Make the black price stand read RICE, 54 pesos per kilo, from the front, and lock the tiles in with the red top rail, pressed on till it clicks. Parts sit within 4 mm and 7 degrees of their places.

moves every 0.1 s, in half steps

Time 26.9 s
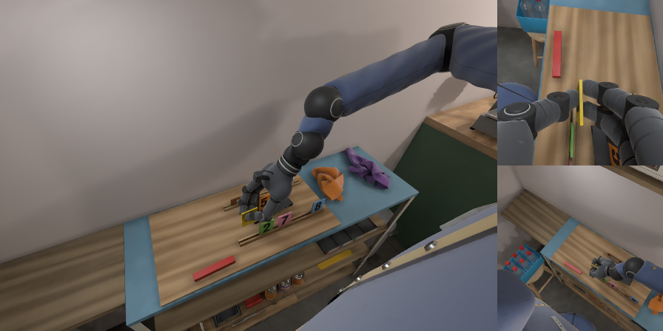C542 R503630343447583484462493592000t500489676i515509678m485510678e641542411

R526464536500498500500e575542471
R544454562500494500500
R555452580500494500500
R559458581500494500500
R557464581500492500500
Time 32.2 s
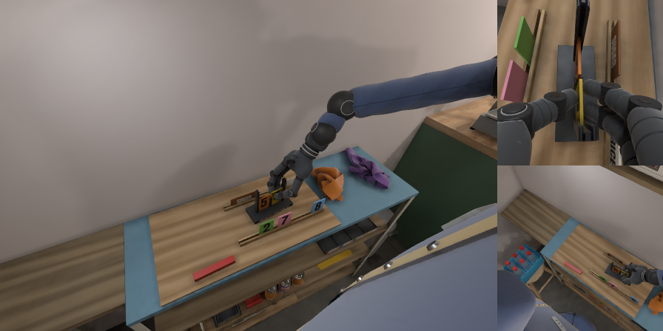C542 R528649378449584480456495590005t500485676i515512678m485513678e676550395

Rt500488500i500512500m500511500
Rt500491500m500509500
hold
Ri500502500
hold
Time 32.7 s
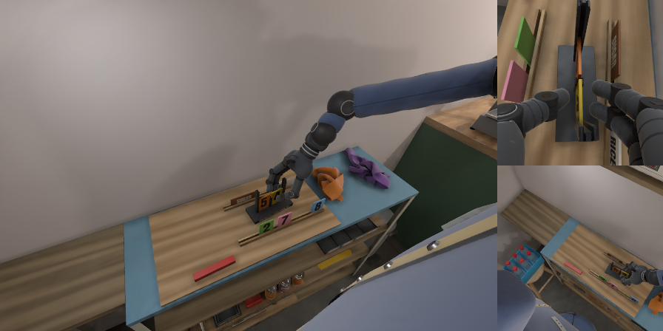C542 R528649378449584480456495590025t500475676i515523678m485523678e676550395

R499494497
R499480497
R499460496
R499432496
R500408500
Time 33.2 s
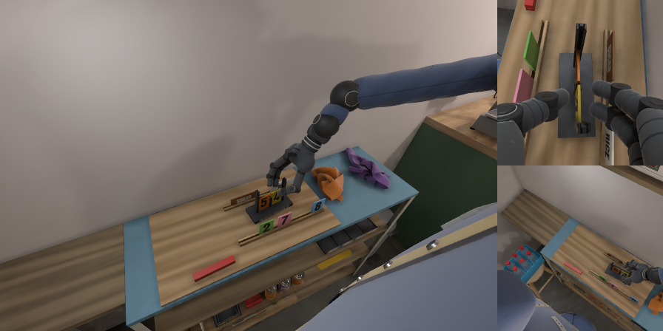C542 R528639378449584480456495590026t500475676i515523678m485523678e678547395

R506398515e519446500
R516410535501502498500e525446496
R528450560503504497500e529462489
R537500576503506497500e531484483
R537550572503508497500
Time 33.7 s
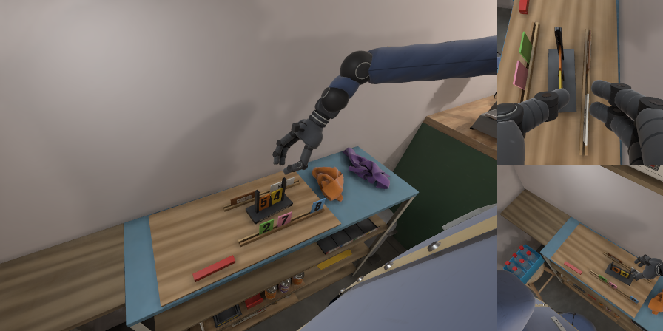C542 R535627392450585483459494591026t500475676i515523678m485523678e683537394

R527578551503508497500
R516582529503506497500
R506574513503504497500
R501554503
R499534497e498510499
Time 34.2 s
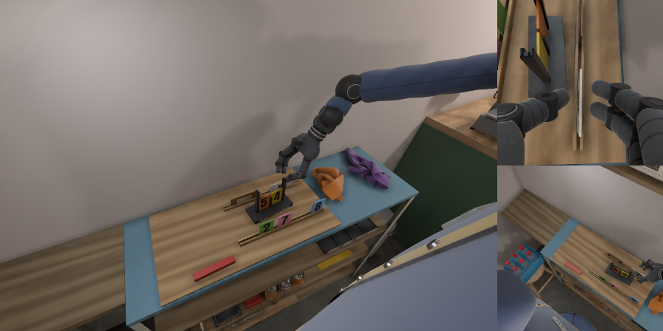C542 R538646398451586486462493592026t500475676i515523678m485523678e683544392

R501514498
hold
R501500496
hold
R499500497t500504500i500495500m500496500
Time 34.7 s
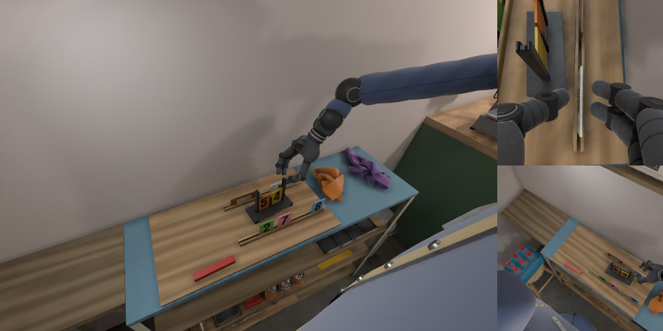C542 R538647398451586487463493593026t500475676i515523678m485523678e683544392

R496512501
R493526502503502499500t500501500i500499500m500499500
R496538501t500506498i500495498m500495499
R498540499t500502500i500499500m500498500
R500534500t500506499i500494499m500496499
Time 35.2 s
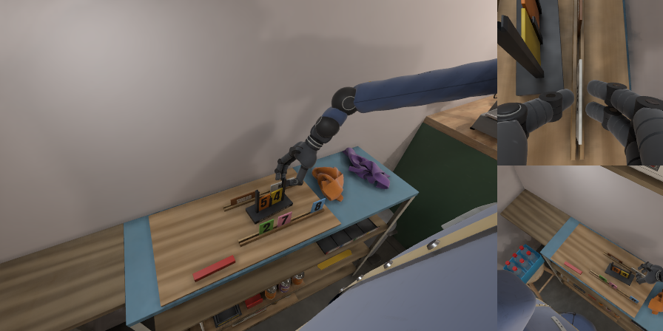C542 R537655399451586488463492593015t500481675i515518677m485518677e681548392

R499526497t500510496i500491497m500493497
R499512497t500499501i500501501m500501501
Ri500504501m500502501
Rt500493503
hold
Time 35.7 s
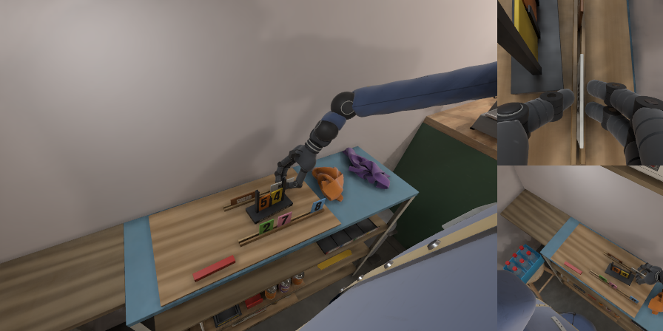C542 R537659399451586488463492593015t500480677i515518678m485518678e681550392

hold
hold
hold
R497496497
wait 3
Rt500505500i500495500m500496500
R501498498
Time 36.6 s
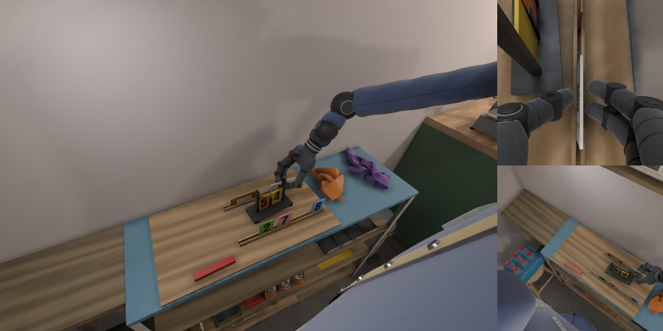C542 R537658399451586488463492593012t500482677i515517678m485517678e681550392

Rt500505500i500495500m500496500
Rt500505500i500495500m500496500
Rt500505500i500495500m500496500
Rt500505500i500495500m500496500
Rt500501500i500499500m500495500
Rt500504498i500496498m500498499
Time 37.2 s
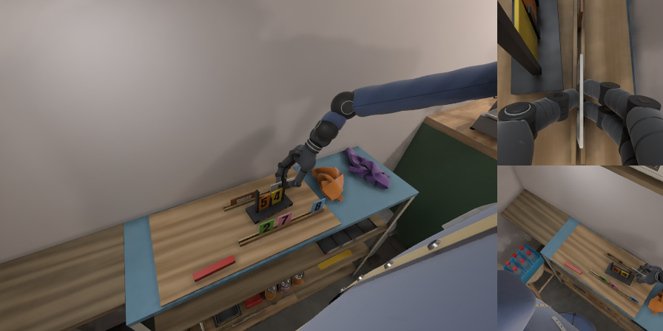C542 R537658399451586488464492593001t500488677i515511679m485512678e681550392

Rt500513494i500489495m500491496
Rt500522489i500483492m500485493
R499488496t500524488i500482492m500483492
R499472496t500523488i500481492m500483492
R499448497e508476501
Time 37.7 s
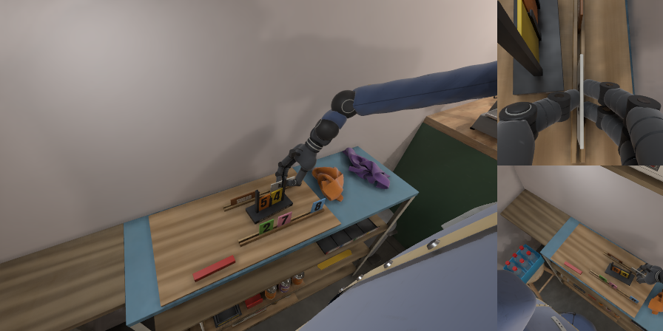C542 R537656399451586488464492593000t500490676i515510678m485511678e682549392

R499426497e512462502
R496408494e512458502
R490400486500498500500e508462503
R481406470498494499500e497462509
R467420449498490499500
